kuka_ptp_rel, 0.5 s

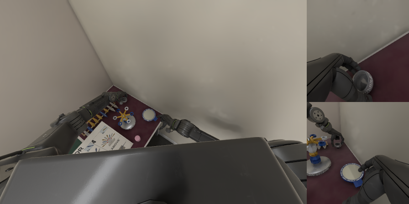R joints -10 39 -44 116 8 -31 63, 322 -59 122, -6 57 -82, 99 10 0, 48, tips 13 -2 105, 12 81 106, 6 37 63, -9 34 56, -18 33 50. L joints 40 26 -67 46 66 -21 -11, 581 204 31, 0 0 -100, -91 42 0, 54, tips 13 -5 105, 20 -72 106, 5 -70 105, -8 -34 56, -18 -33 50. Torso joints 909. Base. Head -5 61. Camera 118 -6 781, 48 -4 -88, -9 -100 0

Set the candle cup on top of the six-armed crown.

R: GRIP(48.4)
L: GRIP(41.3)
L: SET_thumb({thumb_x 0.1, thumb_y -2.1, thumb_z 0.0})
L: SET_index({index_x 0.0, index_y 6.3, index_z 0.0})
L: SET_middle({middle_x -0.1, middle_y 7.2, middle_z 0.1})
